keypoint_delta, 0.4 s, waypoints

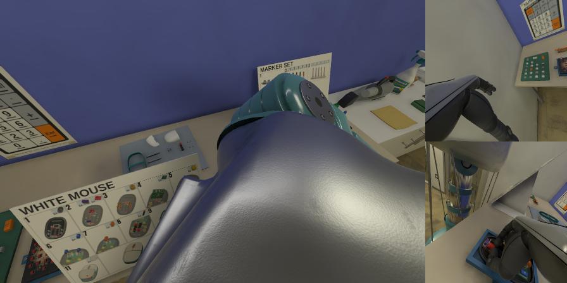R 158 617 278, 11 95 -31, -93 -1 -36, 0, tips 18 34 107, 19 55 108, 7 45 63. L -502 216 -374, 0 100 0, 93 0 -36, 96, tips 15 12 123, 21 -106 124, 4 -106 125. Base. Head -69 51. Camera 1455, 0 78 63, 100 0 0

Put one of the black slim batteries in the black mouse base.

R499500503496500498504500501t500507496i501494497m500500500 L500500500 B500500500
